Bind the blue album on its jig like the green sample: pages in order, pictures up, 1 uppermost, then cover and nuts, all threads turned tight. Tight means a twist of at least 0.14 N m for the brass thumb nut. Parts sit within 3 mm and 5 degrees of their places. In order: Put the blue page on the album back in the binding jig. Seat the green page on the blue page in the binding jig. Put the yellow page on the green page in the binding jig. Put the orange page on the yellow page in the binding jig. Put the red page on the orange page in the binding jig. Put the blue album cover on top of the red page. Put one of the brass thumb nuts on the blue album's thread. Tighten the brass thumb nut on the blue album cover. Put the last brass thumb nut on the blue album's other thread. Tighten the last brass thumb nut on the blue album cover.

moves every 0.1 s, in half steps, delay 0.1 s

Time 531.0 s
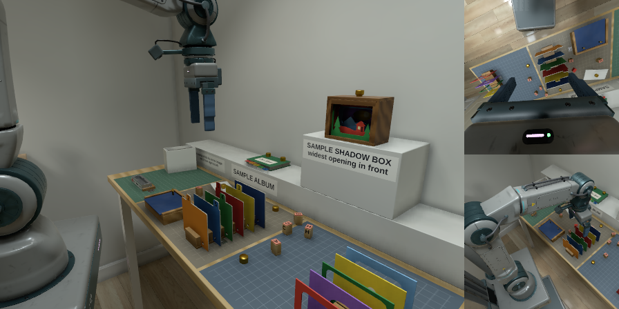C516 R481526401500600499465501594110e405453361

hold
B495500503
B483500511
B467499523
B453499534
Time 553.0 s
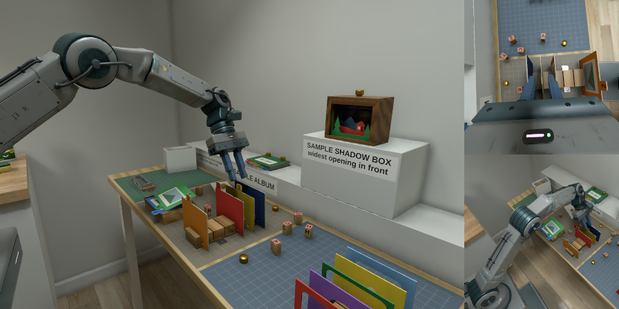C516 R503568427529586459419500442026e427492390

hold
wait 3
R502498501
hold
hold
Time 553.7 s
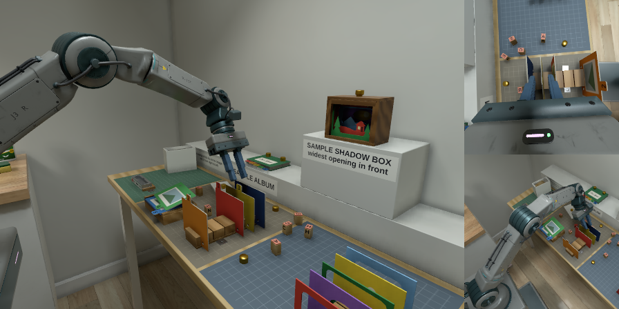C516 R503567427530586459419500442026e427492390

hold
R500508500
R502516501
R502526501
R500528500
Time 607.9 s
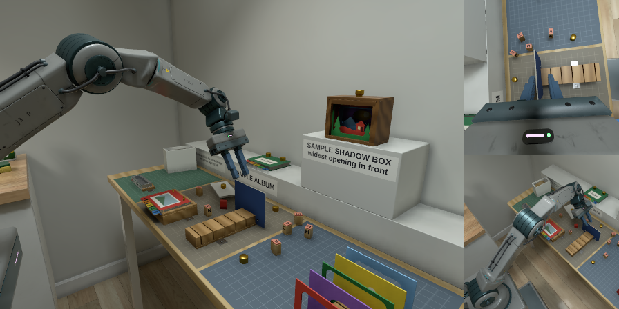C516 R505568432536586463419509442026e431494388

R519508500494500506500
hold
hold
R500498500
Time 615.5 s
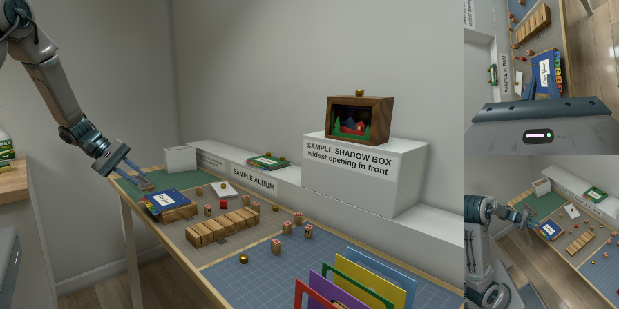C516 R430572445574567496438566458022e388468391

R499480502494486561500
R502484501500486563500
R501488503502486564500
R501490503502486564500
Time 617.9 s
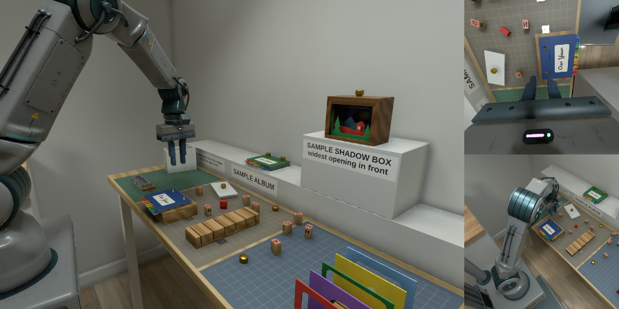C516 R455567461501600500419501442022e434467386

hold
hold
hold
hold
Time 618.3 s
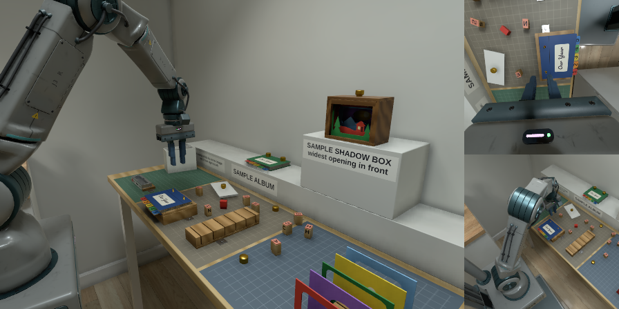C516 R455567461501600500419501441022e434467386

R508502486500504500520
R520506470500508500500
R539510442500516500500
R553514420500522500500
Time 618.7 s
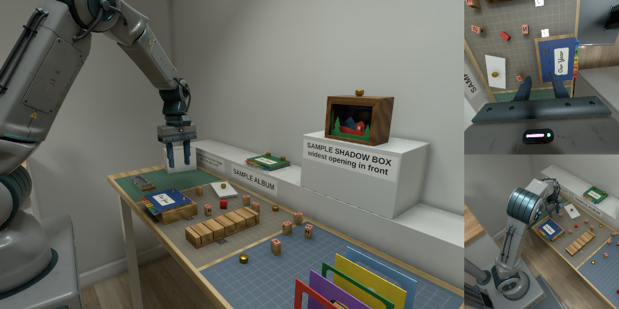C516 R458567457501600500417501444042e434466384

R563516403500528500500
R568516398500528500500
R569518397500528500500
R569518397499528502500
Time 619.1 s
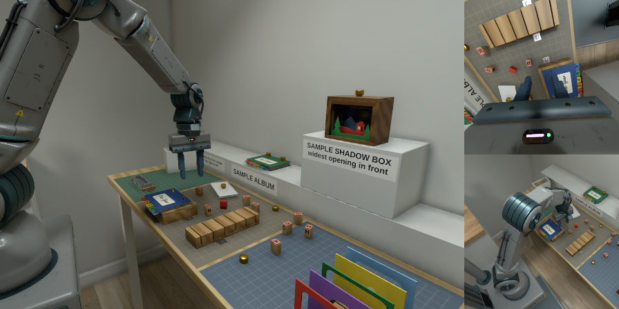C516 R471571437501600500408501461042e433464376

R569518397499530502500
R568518398500530500500
R568518398500528500500
R568518398500528500500
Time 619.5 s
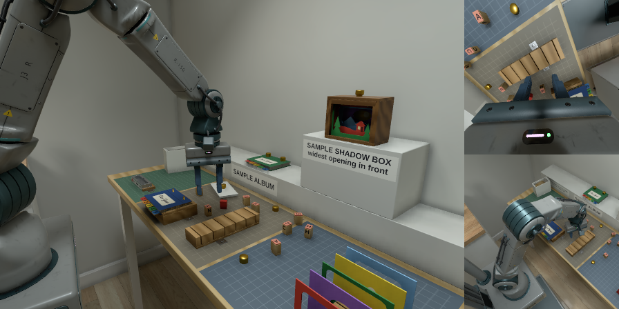C516 R484575416500600500402500481042e434463368

R568520398500530500500
R567526400498530499500
R558540411498528499500
R549554427500526500500e547528472
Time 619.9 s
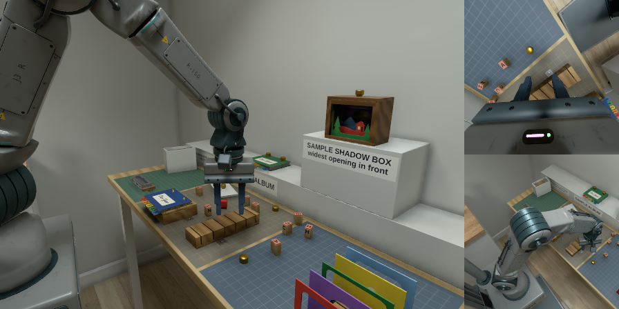C516 R498579395500600500400500502042e438465361

R532552451500520500500e540526480
R519538472498514499500
R508520491
hold
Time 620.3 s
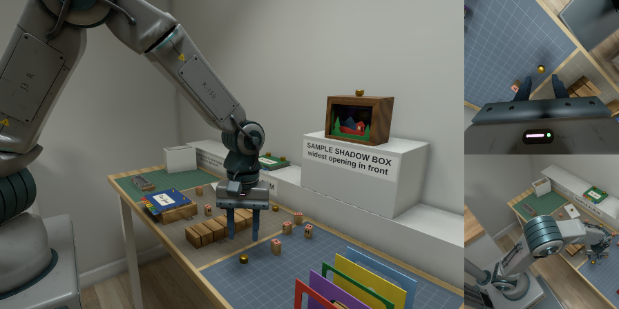C516 R504589386500600500401500515042e446470357

hold
hold
hold
R498510499
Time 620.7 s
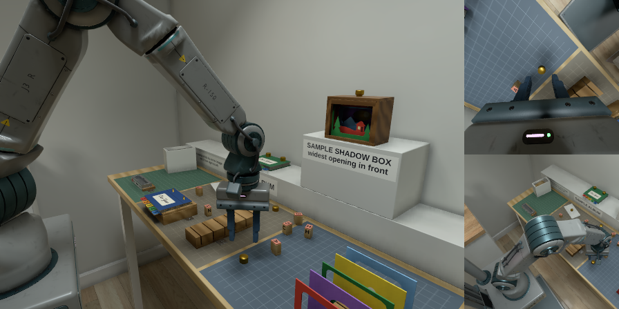C516 R504589386500600500401500515042e447471357

R499522497
R500534496502500501500
R499540495
R499538495
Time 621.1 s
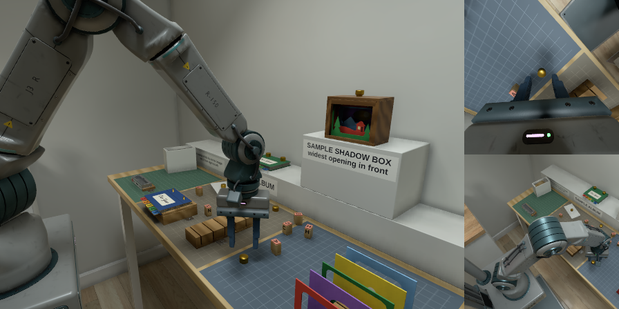C516 R504593386500600500401500515042e449472357

R498534499
R500528500
R500522500
R500514500
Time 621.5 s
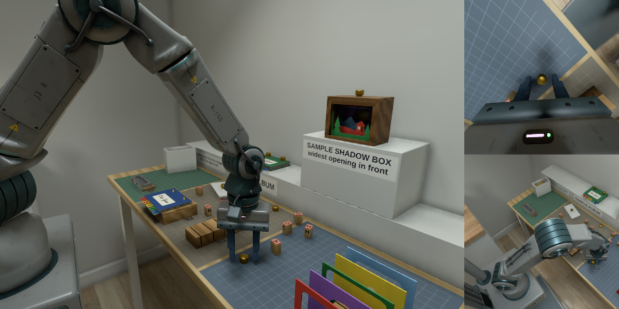C516 R504601385500600500401500515042e453476357

hold
hold
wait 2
R500498500500500500460
R500498500500500500460
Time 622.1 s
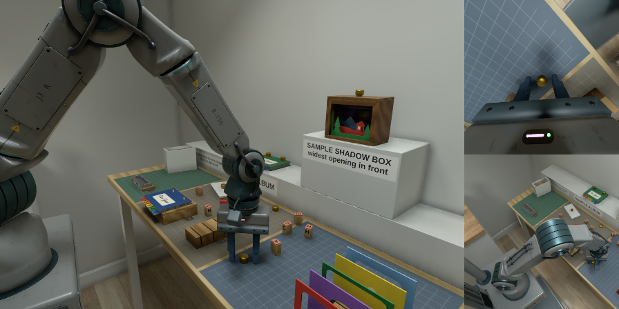C516 R504602385500600500401500515041e454477358

R500500500500500500473
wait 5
R497500501
hold
hold
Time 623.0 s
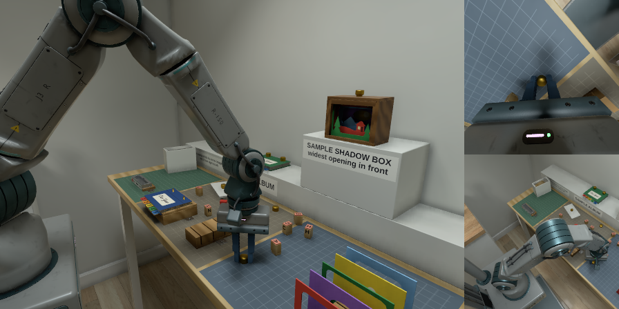C516 R504602385500600500401500515020e454477358

hold
R500484500
R500464500
R500432500
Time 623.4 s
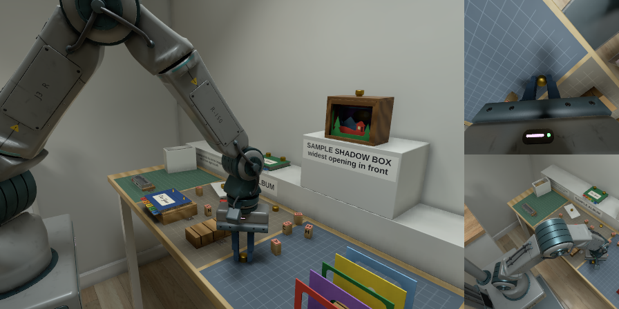C516 R504600385500600500401500515020e454476358

R498412503500494500500
R483412525500468500500
R465430551500436500500
R449458574500410500500
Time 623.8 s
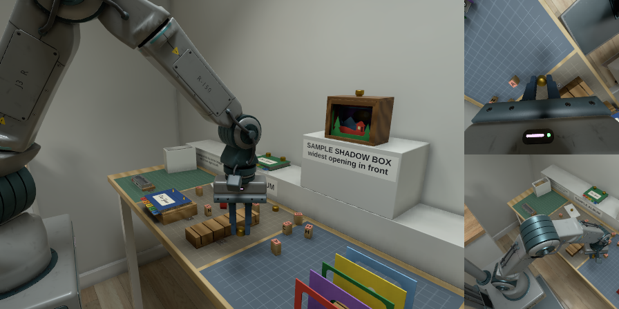C516 R501584388500600500400500500020e444469356

R441482583500394500500
R436496588500388500500
R435500589500386500500
R435498589500386500500
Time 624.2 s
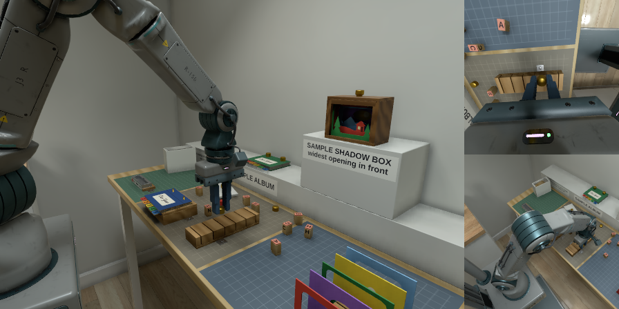C516 R489580405500600500427500432020e440466358

R436498587502386501500
R438498589503388499500
R438498589503388499500
R438498589501388498500e537526520
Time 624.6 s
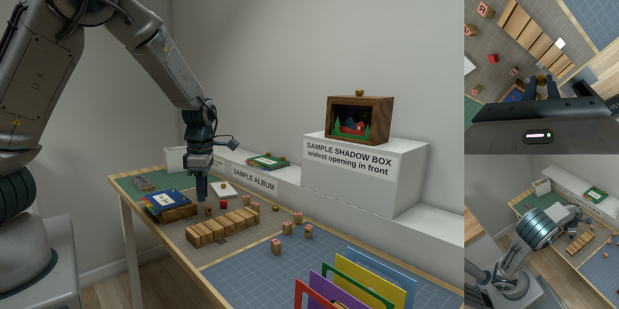C516 R477580424500600500499500400020e443468362

R438498589500388500500e543532526
R441500583502394501500
R445504577502402501500
R460504555502428501500
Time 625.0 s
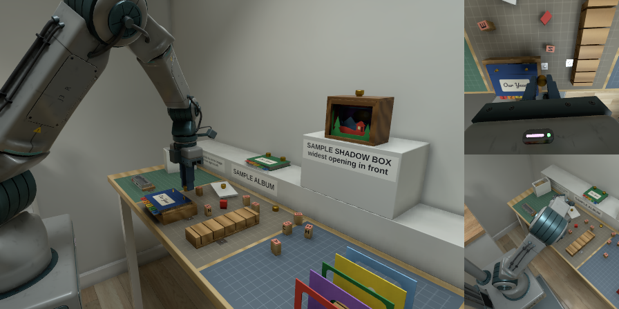C516 R464579441500600499569500428020e450474367

R475502534500454500500
R488500516500478500500
hold
hold
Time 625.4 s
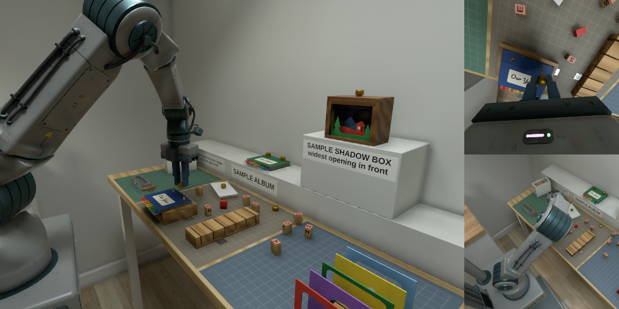C516 R460580448500600499587499452020e455478372

hold
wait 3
R500506500500494500500
R502512501502486501500
R503522502502476501500
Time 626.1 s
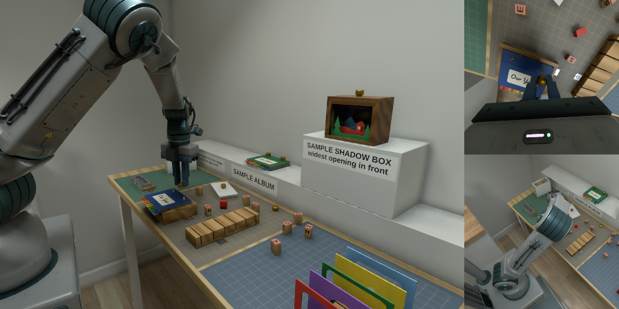C516 R460580448500600499588500453020e455479372

R506528501501470498500
R503530502501472498500
R503526502500480500500
R502522501500490500500
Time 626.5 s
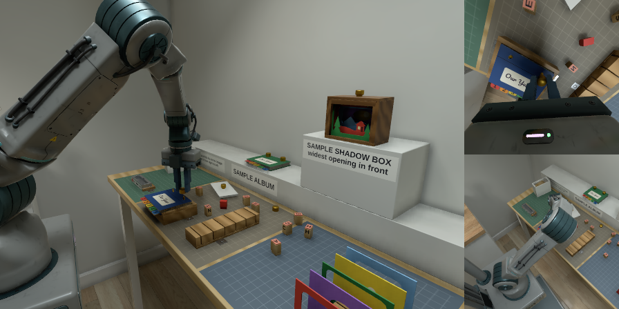C516 R461586449500600500595500470020e459482373

R503520499500496500500
R500518500
R499516497
hold
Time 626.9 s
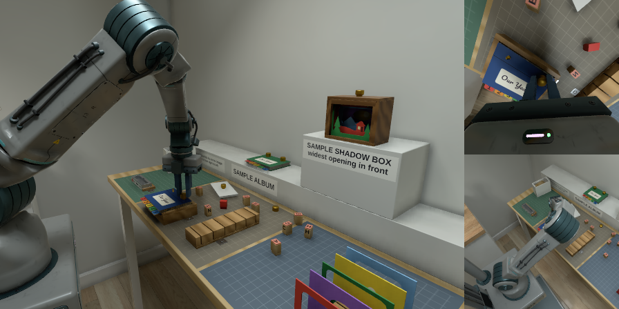C516 R461590449500600500597500475020e461485374

hold
R501508498499526502500
R501508498499556502500
R502508497499586502500
